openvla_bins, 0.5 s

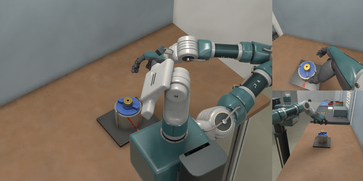R 25 -49 1658, -42 80 44, -55 -61 58, 82, tips 15 -2 125, 24 95 126, 6 95 126, -10 40 66, -21 39 60. Base. Camera 1420, -1 -68 -73

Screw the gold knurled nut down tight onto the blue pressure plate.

138 118 123 112 97 127 255 129 123 127 128 134 127 128 135 128 128 128 128 128 128 128 128 128 128
